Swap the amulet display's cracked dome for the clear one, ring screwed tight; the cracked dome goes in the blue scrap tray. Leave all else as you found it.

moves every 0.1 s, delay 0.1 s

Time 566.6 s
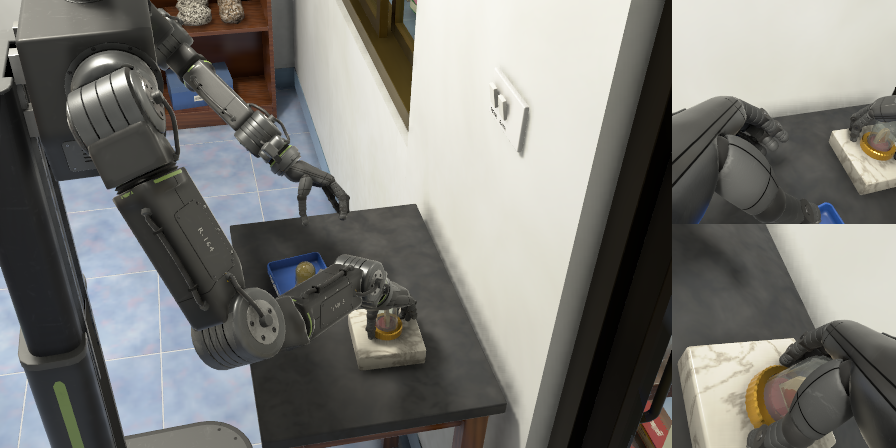C538 R522761509500600499559501580062t512502605i518576605m502577605r490577602l477578591e471687434 L495735553517573434403500476060t513497605i517425606m503424605r489424603l477423591e413679625

R503499495501440501500
R501499499501438501500
R498499501502435502500m502498500
R497499502502434502500m502498500
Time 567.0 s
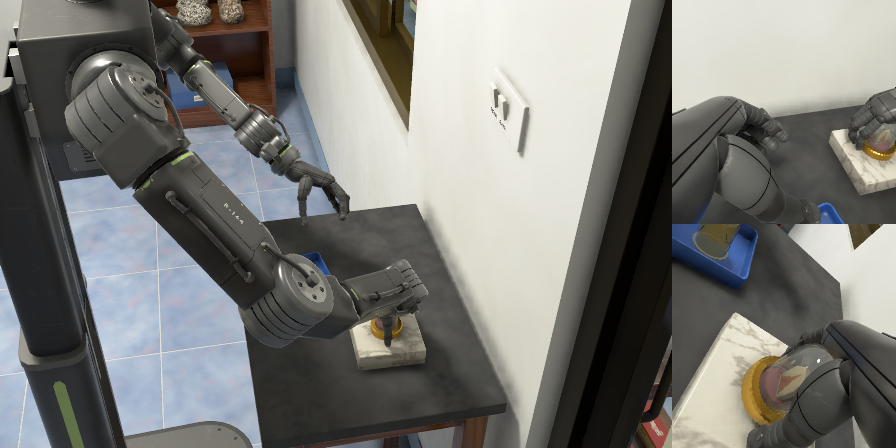C538 R523761507501600498496502600063t512502605i518576605m502578605r490577602l477577591e484678438 L495735553517573434403500476060t513497605i517425606m503424605r489424603l477423591e413679625

R497498502502444502500
R498497502501464501500m502500501
Rm500500501
Rm499501500
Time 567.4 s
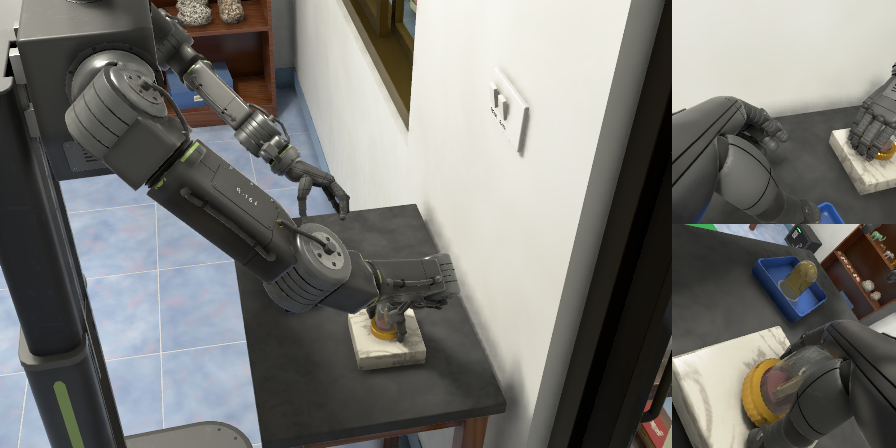C538 R523761508500600500438500579062t512502605i518576605m504576605r490577602l477577591e489678454 L495735553517573434403500476060t513497605i517425606m503424605r489424603l477423591e413679625

R498499499
hold
Rt500502500i500498500m500497500r500498500l500497501
Rt500505500i500495500m500495500r500496500l500495501
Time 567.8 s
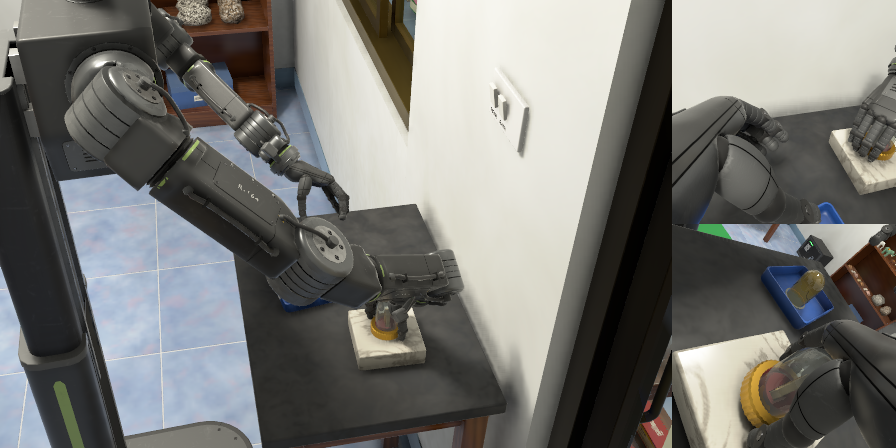C538 R523761508500600500434500575062t512502605i518576605m503577605r490577602l477577591e490678455 L494735553517573434403500476060t513497605i517425606m503424605r489424603l477423591e413679625

R499500499m500495500r500496500l500495501
Rt500504500i500495500m500495500r500496500l500497500
R499499498500501500500t500499500i500495500m500495500r500496500l500500499
R499499499i500501500m500495500r500495500l499502499
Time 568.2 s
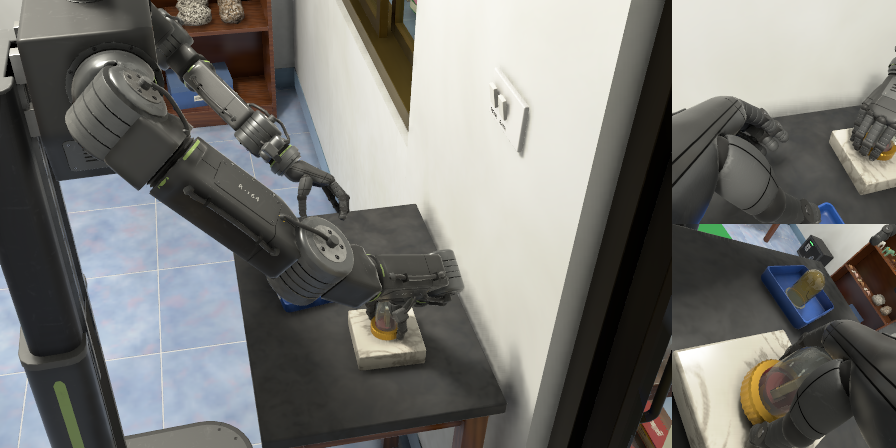C538 R523761508500600500434500575054t512505605i517572605m503572605r490573602l478569593e490678455 L495735553517573434403500476060t513497605i517425606m503424605r489424603l477423591e413679626

Rt501507500i500497500m500499500r500495500l499500498
R499499499500501500500t501519498i500491499m500496499
R499499499500504500500t502530495i500485498m500493498
R499500499500519500500t502530494i500484498m500491498
